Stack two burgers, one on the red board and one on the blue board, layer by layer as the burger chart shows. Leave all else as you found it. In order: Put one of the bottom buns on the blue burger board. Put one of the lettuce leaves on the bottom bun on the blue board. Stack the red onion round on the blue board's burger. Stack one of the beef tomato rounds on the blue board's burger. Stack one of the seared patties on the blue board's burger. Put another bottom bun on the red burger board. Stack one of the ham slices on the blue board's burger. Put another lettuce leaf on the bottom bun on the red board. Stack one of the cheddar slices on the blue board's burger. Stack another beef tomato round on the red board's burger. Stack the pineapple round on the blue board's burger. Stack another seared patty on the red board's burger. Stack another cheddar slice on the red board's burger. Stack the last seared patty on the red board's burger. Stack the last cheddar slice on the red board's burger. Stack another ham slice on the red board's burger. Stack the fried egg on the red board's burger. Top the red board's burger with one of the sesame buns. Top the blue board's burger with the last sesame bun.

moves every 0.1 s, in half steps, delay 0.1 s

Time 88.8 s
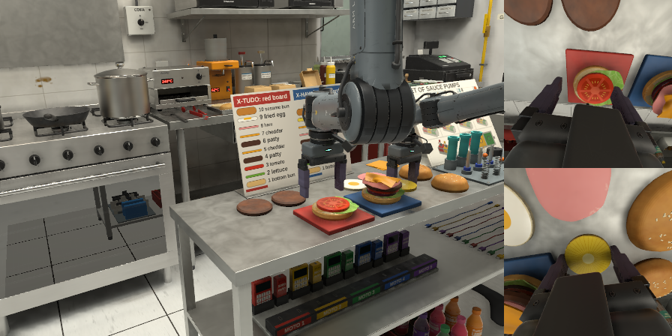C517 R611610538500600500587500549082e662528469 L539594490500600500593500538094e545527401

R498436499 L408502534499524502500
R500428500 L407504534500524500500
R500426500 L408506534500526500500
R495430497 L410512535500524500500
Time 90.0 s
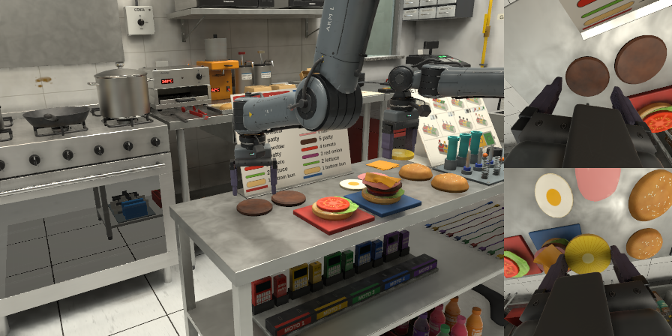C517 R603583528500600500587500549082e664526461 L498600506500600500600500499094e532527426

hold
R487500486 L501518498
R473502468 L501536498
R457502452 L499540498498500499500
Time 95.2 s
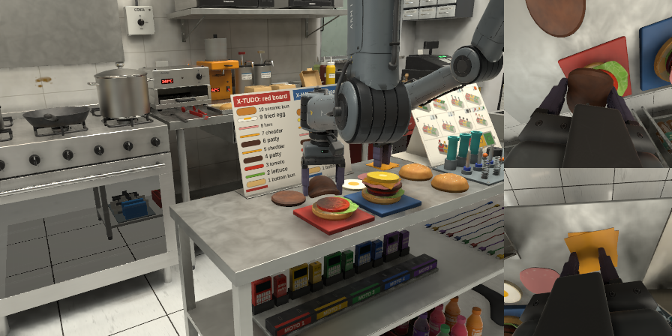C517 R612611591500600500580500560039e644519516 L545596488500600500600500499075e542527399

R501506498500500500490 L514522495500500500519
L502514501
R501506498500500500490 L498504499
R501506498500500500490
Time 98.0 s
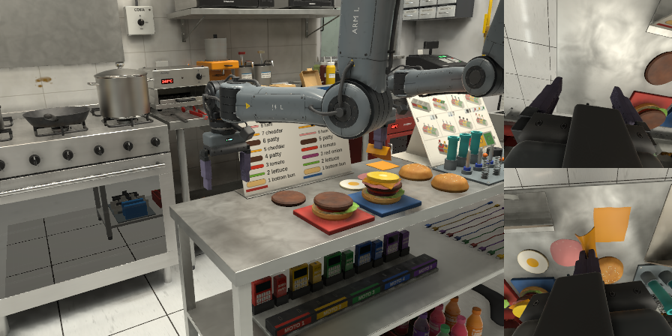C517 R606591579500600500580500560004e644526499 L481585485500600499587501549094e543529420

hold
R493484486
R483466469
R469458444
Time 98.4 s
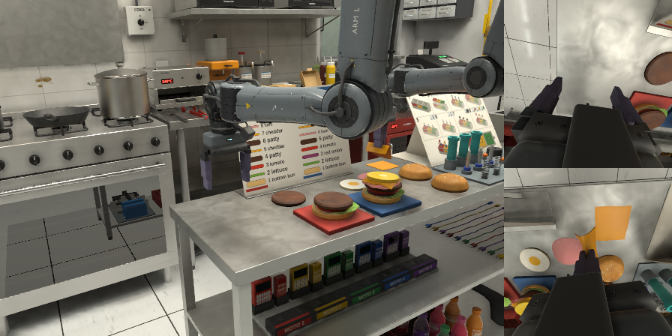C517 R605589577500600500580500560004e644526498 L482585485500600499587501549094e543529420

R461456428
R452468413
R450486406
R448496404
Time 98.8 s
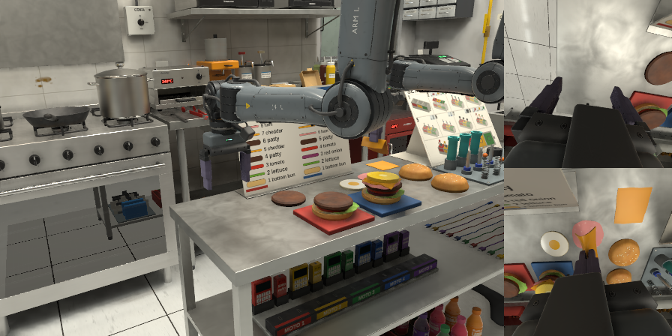C517 R594581558500600500580500560004e645528484 L481585485500600499587501549094e543529420

R446500405
R446500405
R448500406
R448502404
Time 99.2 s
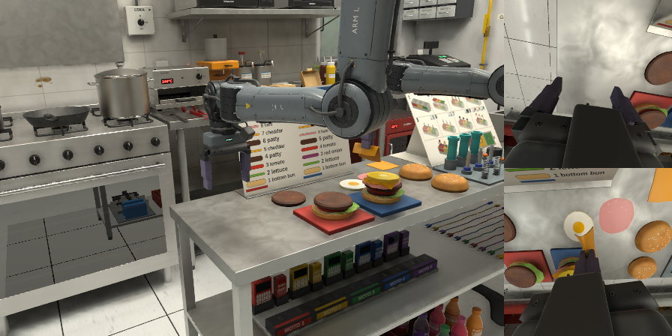C517 R583580539500600500580500560004e648529478 L481585485500600499587501549094e543529420

R447500403
R446500405
R448500406
R448500406
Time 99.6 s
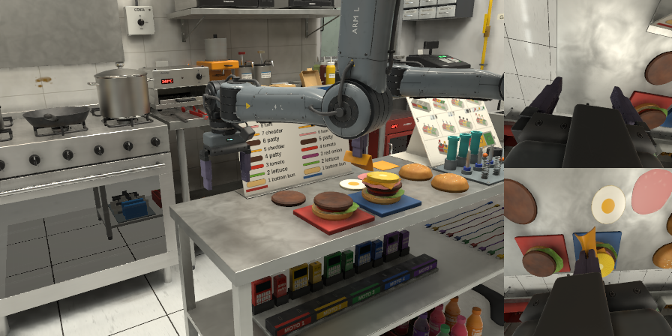C517 R571580518501600500580499560004e651529476 L481585485500600499587501549094e543529420

R448502406
R450506415
R451512425
R454526438
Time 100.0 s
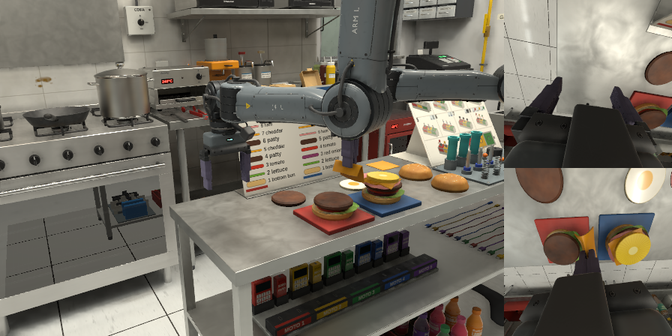C517 R558582497501600500580500560004e647529478 L481585485500600499587501549094e543529420

R455536451
R455536459
R454530463
R457520466
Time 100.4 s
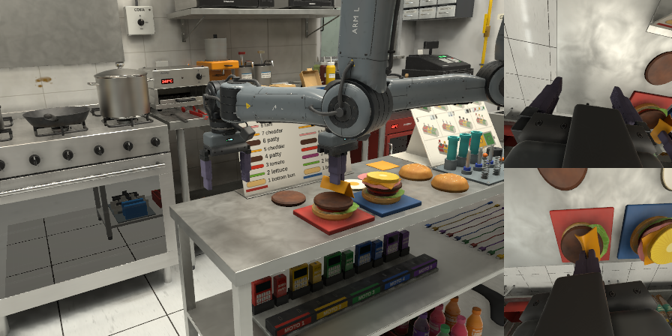C517 R548590487501600500580500560004e638528479 L481585485500600499587501549094e543529420

R464514472
R481514487
R502516501
R512518509
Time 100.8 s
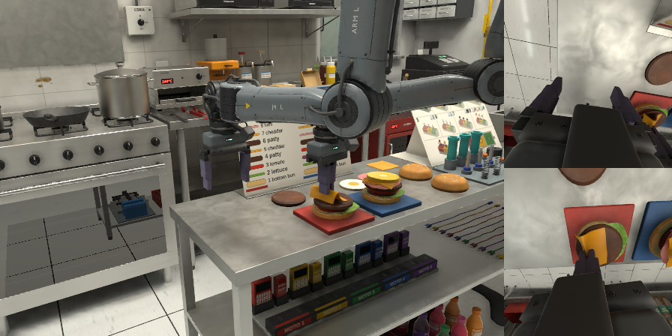C517 R543593483500600500580500560004e633527479 L481585485499600499587501549094e543529420

R512520509
R509518506
R507516504502500501537
hold
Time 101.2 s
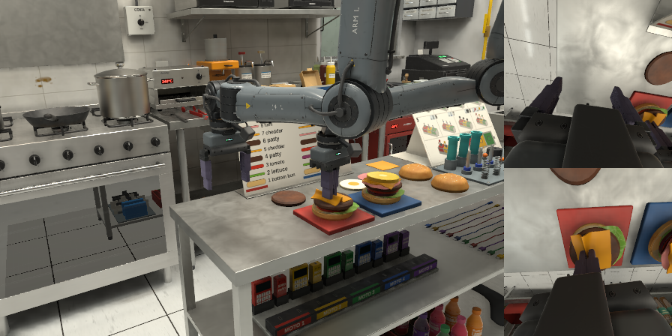C517 R546597485500600500580500560004e635527479 L481585485500600499587501549094e543529420

hold
hold
hold
hold
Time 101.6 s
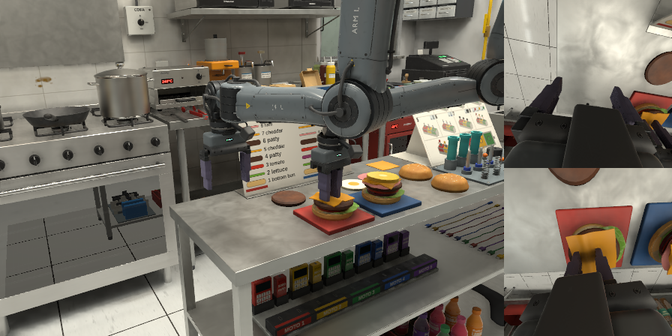C517 R546597485500600501580500560041e635527479 L481585485500600499587501549094e543529420

R502500501
R502486501
R503468503 L503500503
R507450512 L515506514
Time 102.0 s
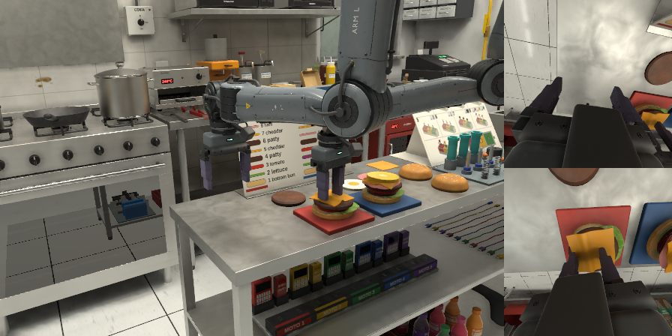C517 R546593485500600501580500560041e636527479 L482585485500600499587501549094e543529420

R515444529500500500497 L532512527
R533462554 L552518545502500499500
R548486577 L568524557
R557498589 L575526563
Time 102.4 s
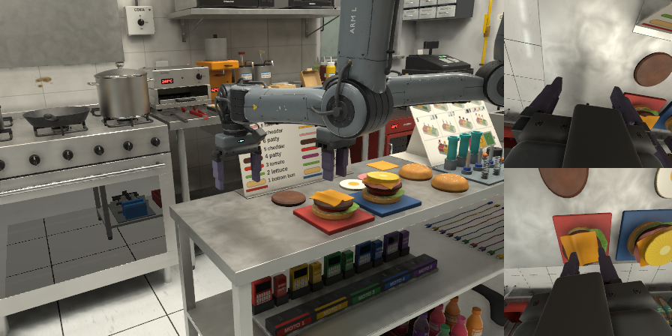C517 R551585494500600500580500560038e640528479 L490588492500600500587500549094e543529420

R556500593 L574526565
R554502593 L574526567
R556502593 L576526567
R558500594 L575524563
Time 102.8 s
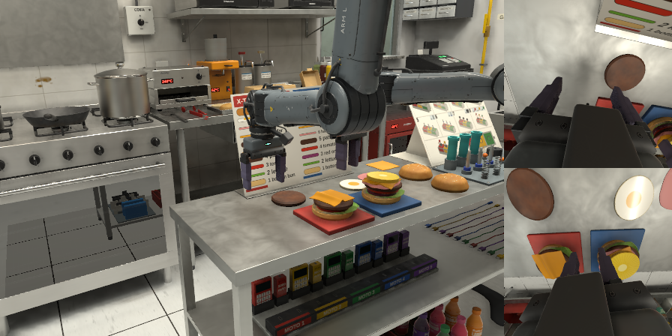C517 R564585514500600500580500560038e647529479 L507594506500600500587500549094e541528422

R556500593 L571524560
R555502591 L557520550
R556502593 L540512535
R556502593 L520506518
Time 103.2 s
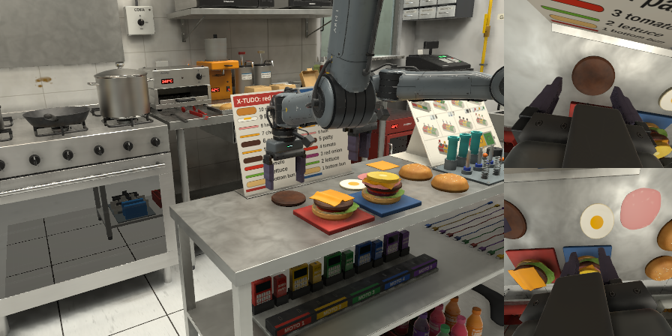C517 R579586538500600500580500560038e648529479 L522599519500600500587500549094e540527432

R555500591
R554500593
R557504591
R557510591
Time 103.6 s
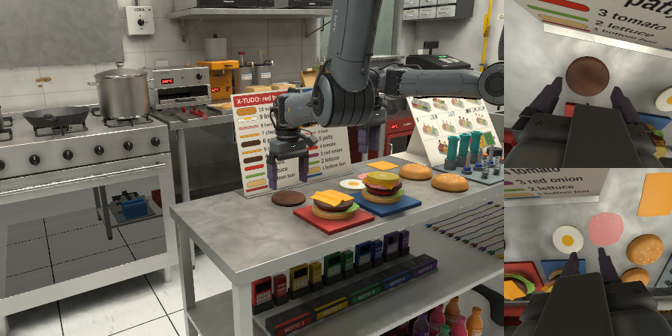C517 R591586558500600500580500560038e645528485 L523599519500600500587500549094e540527432

R555522591501502498500
R554534588
R551544583 L500500500
R550548579
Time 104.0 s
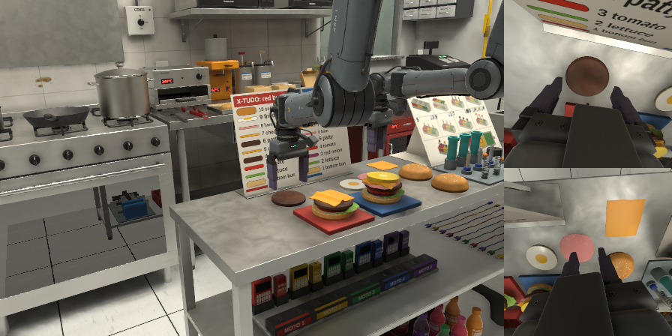C517 R603594577500600500580500560038e644526498 L523599519500600500587500549094e540527432

R548546577
R539536564
R528526544
R513514520
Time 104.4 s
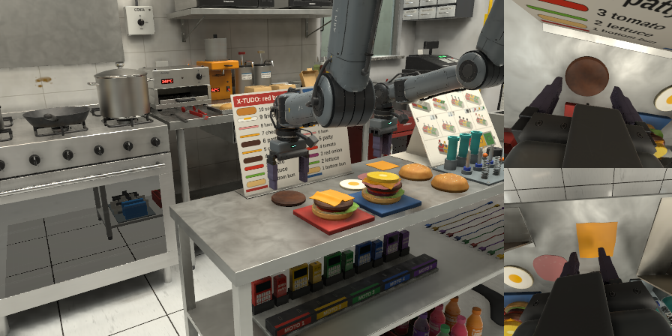C517 R612601590500600500580500560038e645522509 L523599520500600500587500549094e540527432

R505504505
hold
hold
L500518500e489498503
L501536498
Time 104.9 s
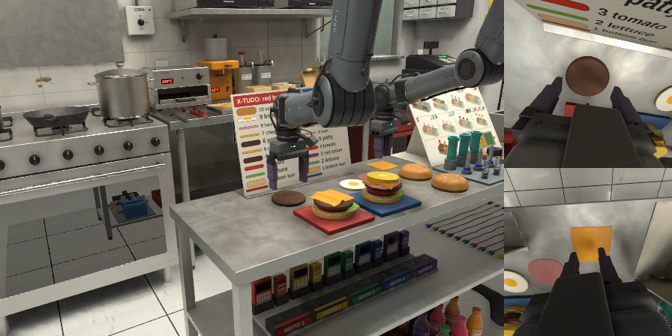C517 R613602592500600500580499560038e645521512 L523600520500600500587500549094e539527432

L499540498
L500538500
L500534500
L500528500
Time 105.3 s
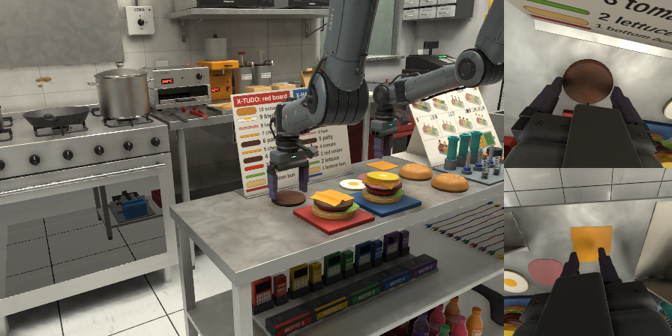C517 R613602592501600500580499560038e645521512 L523609519500600500587500549094e537526434

L501518498
L503512497500500500490
L503508497500500500490
L503506497500500500490
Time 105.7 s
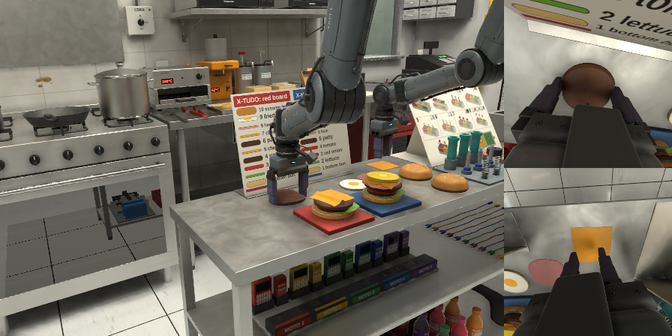C517 R613602592500600500580499560038e645521512 L522611519500600501587500549094e537526435

hold
L501506496498500499490
L501504498498500499490
hold
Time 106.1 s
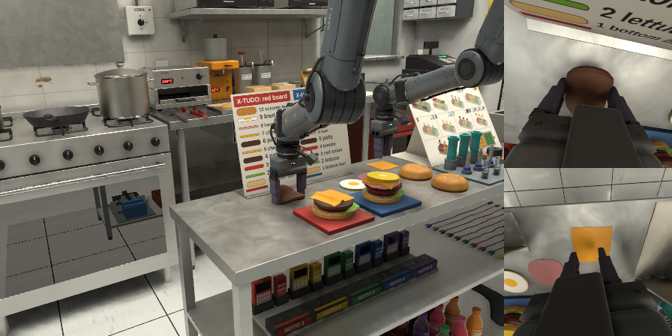C517 R613602592500600500580499560038e645521512 L523611519500600500587500549075e536526435

hold
L502498501
L502484501
L500464500
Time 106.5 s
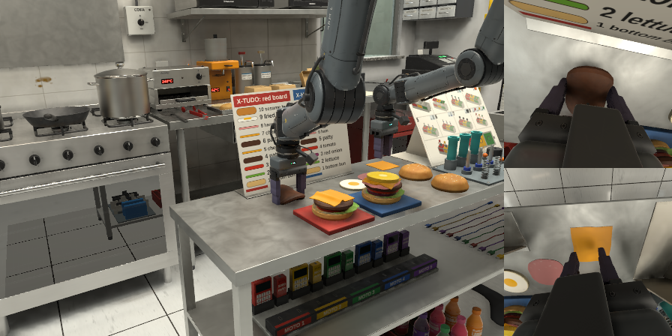C517 R613602592500600500580499560038e645521512 L523611519500600500587500549075e537526435

L500442500
L500426500
L503422497
L507428489
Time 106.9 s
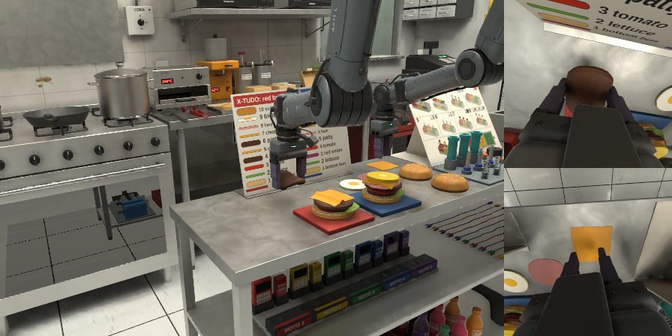C517 R613602592500600500580500560038e645521512 L523595519500600500587500549075e540527431

L522450473
L536474456
L540490450
L533494461
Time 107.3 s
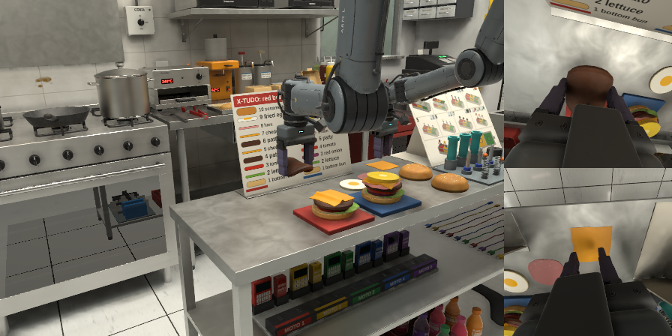C517 R613602592500600500580500560038e645521512 L529588512500600500587500549075e543528424

L518496480
hold
hold
hold
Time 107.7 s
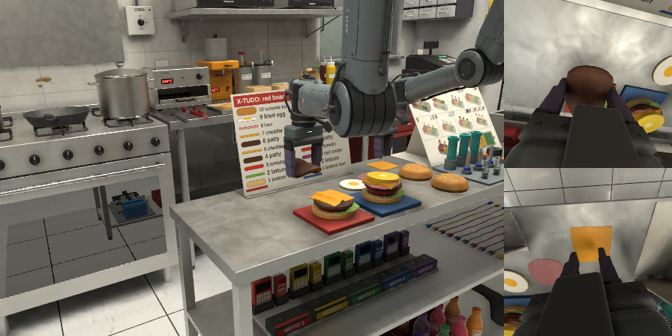C517 R613602592500600500580499560038e645521512 L532587508500600500587500549075e545529419

hold
R498518501500510500500 L510500484
R495536505499520502500 L525502469
R498536501499518502500 L538504448
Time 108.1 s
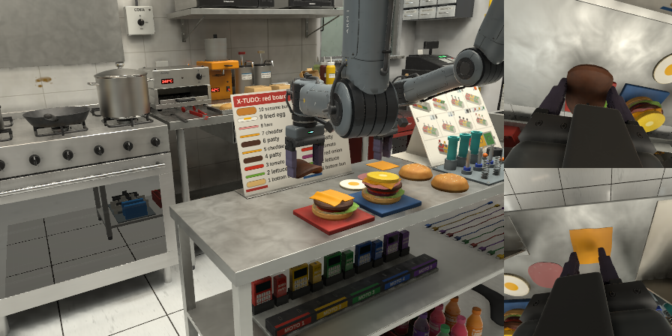C517 R612605592500600500583500555038e645521513 L533587506500600500587500549075e545529417

R498528501500514500500 L550502436
R500524500 L553502433
R498518501 L549506438
R499510502 L537520454
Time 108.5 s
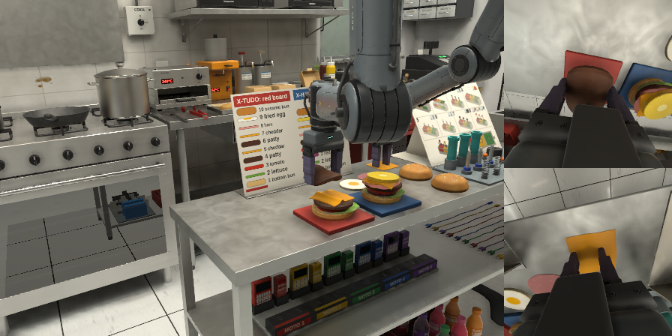C517 R612611593500600500588500548038e642519516 L545588490500600500587500549075e545527400

R500508500500500500490 L522534473
R501508498500500500490 L507534487
R501508498500500500490 L503524497501500498519
L500512500
